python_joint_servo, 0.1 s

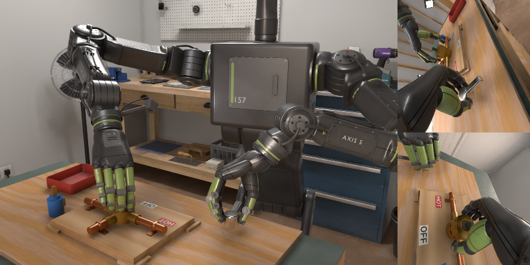R joints 113 49 -126 105 93 -32 10, 509 -168 79, 1 0 -100, 72 69 1, 66, tips 15 6 124, 21 88 126, 4 88 126, -13 88 122, -27 89 109. L joints 56 38 -60 115 64 -66 -24, 454 51 52, 33 3 -94, -10 100 0, 25, tips 16 -28 124, 21 -68 125, 4 -67 126, -12 -63 122, -28 -65 109. Torso joints 423. Base. Camera 1094 258 405, -89 -39 -26, -40 92 -1
right.servo_j([1.973, 0.854, -2.198, 1.837, 1.628, -0.558, 0.181])
right.gripper.move(0.066)
right.move_thumb(0.015, 0.006, 0.124)
right.move_index(0.021, 0.088, 0.126)
right.move_middle(0.004, 0.088, 0.126)
right.move_ring(-0.013, 0.088, 0.122)
right.move_little(-0.027, 0.089, 0.109)
left.servo_j([0.980, 0.669, -1.050, 2.005, 1.123, -1.146, -0.424])
left.gripper.move(0.025)
left.move_thumb(0.016, -0.028, 0.124)
left.move_index(0.021, -0.068, 0.125)
left.move_middle(0.004, -0.067, 0.126)
left.move_ring(-0.012, -0.063, 0.122)
left.move_little(-0.028, -0.065, 0.109)
torso.move(0.423)
base.move(0.000, 0.000, 0.000)

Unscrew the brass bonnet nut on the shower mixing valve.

right.servo_j([1.931, 0.855, -2.130, 1.917, 1.253, -0.688, 0.739])
right.move_middle(0.004, 0.088, 0.125)
right.move_little(-0.027, 0.090, 0.109)
left.servo_j([0.978, 0.669, -1.051, 2.005, 1.122, -1.145, -0.424])
left.gripper.move(0.010)
left.move_thumb(0.018, -0.045, 0.119)
left.move_index(0.020, -0.056, 0.121)
left.move_middle(0.005, -0.062, 0.124)
torso.move(0.424)
